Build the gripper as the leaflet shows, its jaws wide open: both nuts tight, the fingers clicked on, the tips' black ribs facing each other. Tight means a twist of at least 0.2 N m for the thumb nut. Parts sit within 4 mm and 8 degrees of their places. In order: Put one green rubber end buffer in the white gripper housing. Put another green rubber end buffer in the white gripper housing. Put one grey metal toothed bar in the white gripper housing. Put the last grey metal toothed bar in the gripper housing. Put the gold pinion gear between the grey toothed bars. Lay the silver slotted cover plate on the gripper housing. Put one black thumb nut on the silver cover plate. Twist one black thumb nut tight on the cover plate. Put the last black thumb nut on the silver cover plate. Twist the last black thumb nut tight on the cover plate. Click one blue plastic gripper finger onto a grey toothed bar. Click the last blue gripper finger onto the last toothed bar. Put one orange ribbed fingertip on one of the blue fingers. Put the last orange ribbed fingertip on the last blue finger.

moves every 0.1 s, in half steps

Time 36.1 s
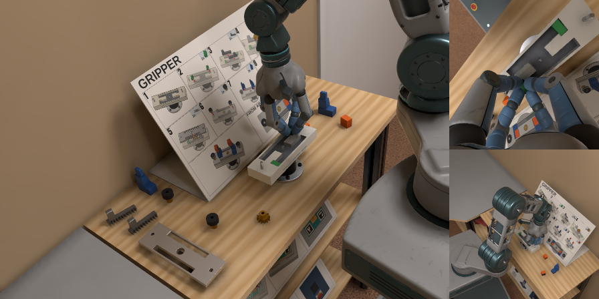C540 R512662454510599492424513563015t500483657i513500657m500517657r488500657e551548434

R501500498505500505500
R502502499510500511500
R503502497511500513500
R503502497511500513500
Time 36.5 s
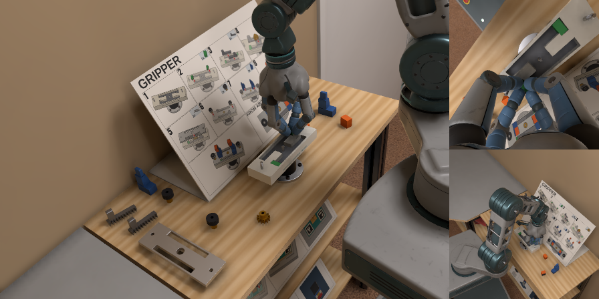C540 R512662453504600497423505564014t500484656i513500657m500516656r488500657e555547432

Rm500496498
hold
Rr503500498
Rm500499500
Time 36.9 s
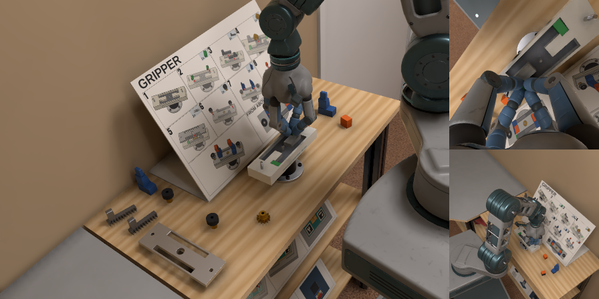C540 R512662453501600500423500564010t500485656i512500656m500513655r489500657e557546430

hold
Rt500501499i498500499r501500499
R500500500t500499500i501500500m500500499r500500501
Rt500498500i502500500m500502500r498500500
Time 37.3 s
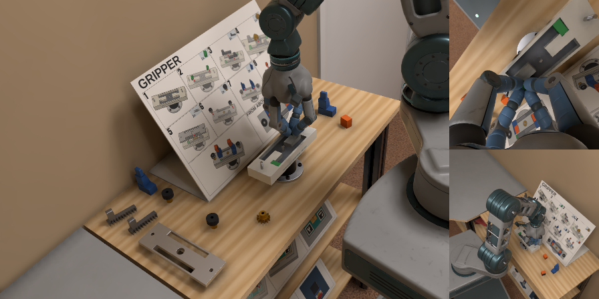C540 R512662453500600500423500564010t500484656i513500656m500513655r489500657e557546430

Rt500496500i504500500m500505500r496500500
Rt500496500i505500500m500503500r495500500
Ri506500500m500503500r493500500
Rt500498501i506500501m500503502r492500501
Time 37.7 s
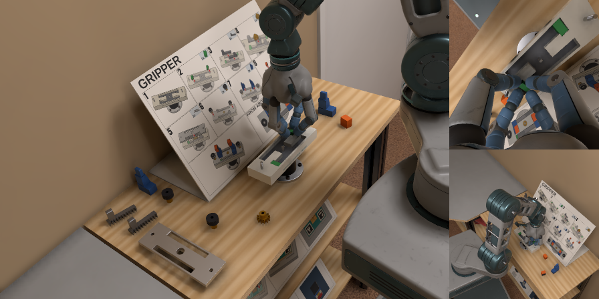C540 R512663453500600500423500564018t500480656i517500656m500517655r484500657e557546430

Rm500503502
Rm500503502
hold
Rm500501500r498500500
Rr498500500
Rr498500500
R500498500r499500500
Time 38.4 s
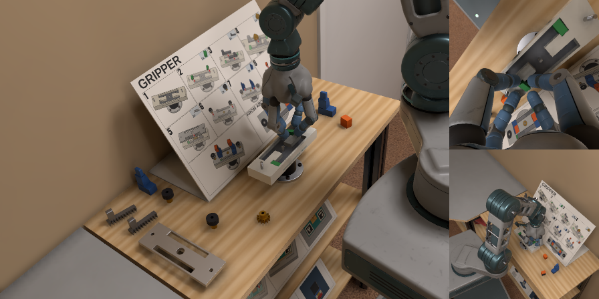C540 R512662453500600500423500564023t500479657i521500657m500520657r478500657e557546430

R495490503
R492484506i501500500m500501500
R487488511t500499500
R484498514m500502500
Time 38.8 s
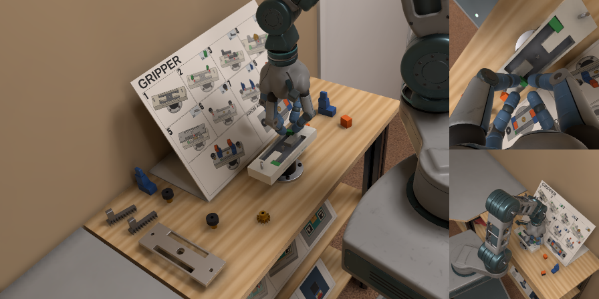C540 R511660454500600500423500564024t500478657i522500657m500521657r477500657e557546430

R487508509
R495510503m500501500
R500510500m500501500
R501508498m500500501
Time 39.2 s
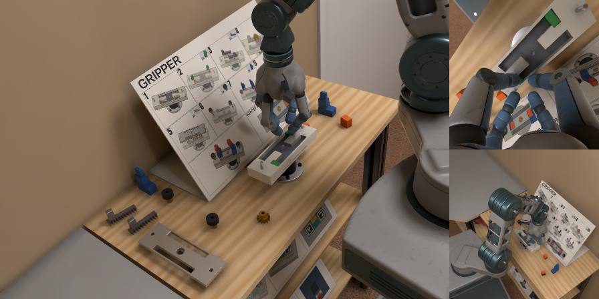C540 R509662456501600500423500564026t500478657i522500657m500522657r477500657e555547432

R501506498499500502500
hold
hold
Rr500500501
hold
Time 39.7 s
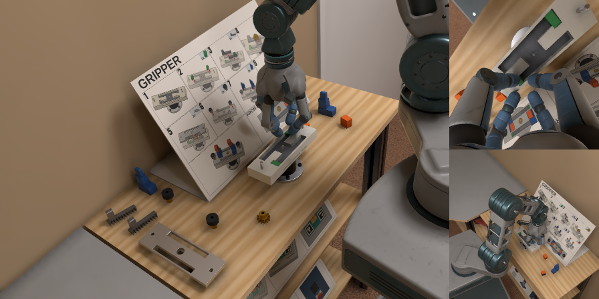C540 R509662455500600500423500564026t500478657i522500657m500522658r478500657e555547432

R500494500
R500482500
R500478500
R500486500
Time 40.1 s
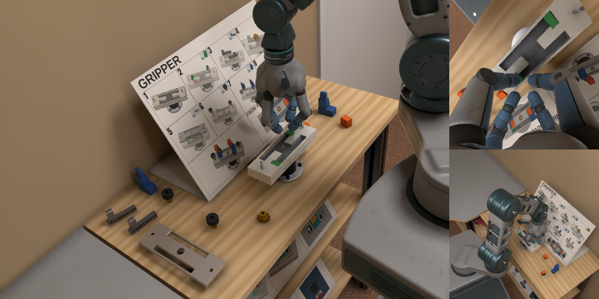C540 R509660455500600500423500564026t500478657i522500657m500522658r477500658e557546431

hold
hold
hold
R489492480500490500500
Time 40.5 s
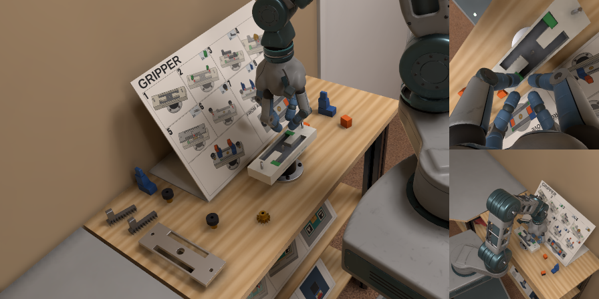C540 R509659455500600500423500564026t500478657i522500657m500522658r477500658e557546431

R472486456500480500500
R452478430501468498500
R436476415501458498500
R423478409500450500500
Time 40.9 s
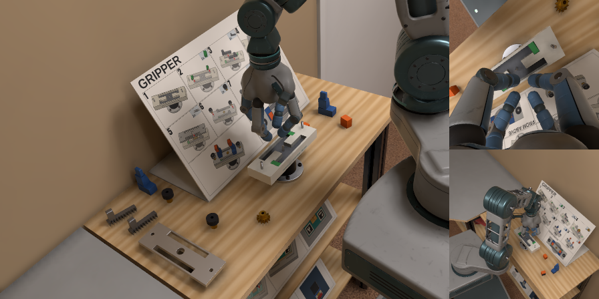C540 R500655443500600500411500546026t500478657i522500657m500522658r477500658e554545426

R414484409500446500500
R406492415500444500500
R401498420500444500500
R395506429499444502500e412524479
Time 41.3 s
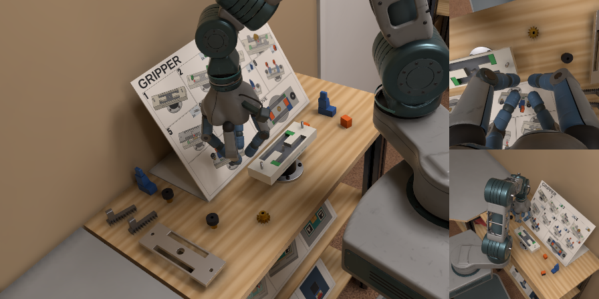C540 R481653425501600501400500508026t500478657i522500657m500522658r477500658e540547421

R391512436499446502500e407532478
R388518448499446502500
R384524455500448500500i501500501m500501500
R384532463499450502500
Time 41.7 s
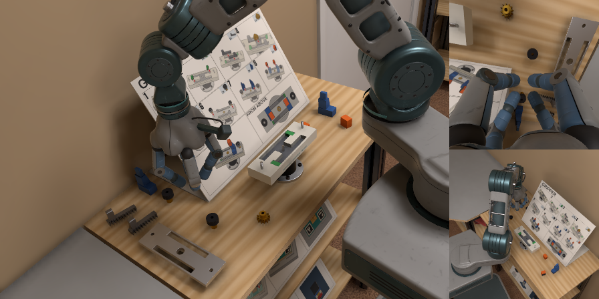C540 R457656413501600500405501468026t500478657i522500657m500522658r477500658e518554416

R383536471499454502500
R385540480499458502500
R390544488499462502500
R413540494499470502500
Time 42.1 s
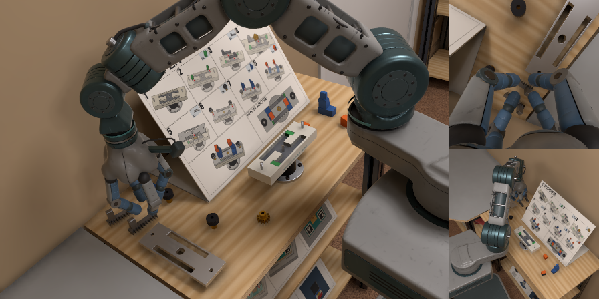C540 R433665408501600500420501440027t500478657i523500658m500523658r477500658e497567411

R438532500501480504500
R468518502501490504500
R489506503
hold
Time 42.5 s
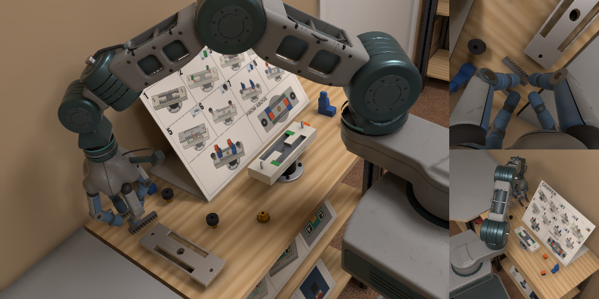C540 R425669407501600500426500432027t500478657i523500658m500523658r477500658e490573410

hold
hold
R501514502
R501528502
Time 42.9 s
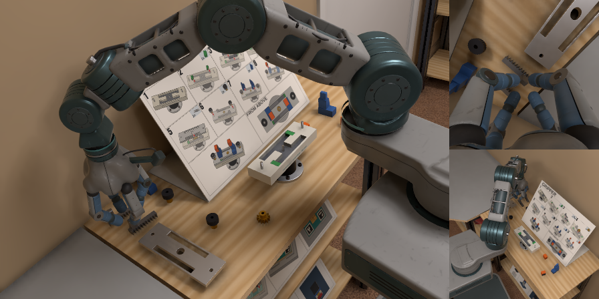C540 R425670408500600500426500433027t500478657i523500658m500523658r477500658e490573410

R501532502
R500526500
R502516501
R500506500
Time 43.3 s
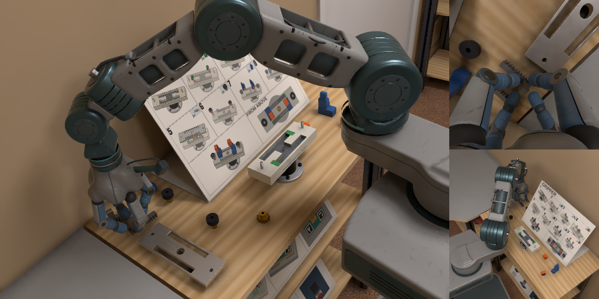C540 R425676408500600500426500433027t500478657i523500658m500523658r477500658e488576410

hold
Rt500504501i494500500m500494500r506500500
hold
Rt500504500i494500499r506500499
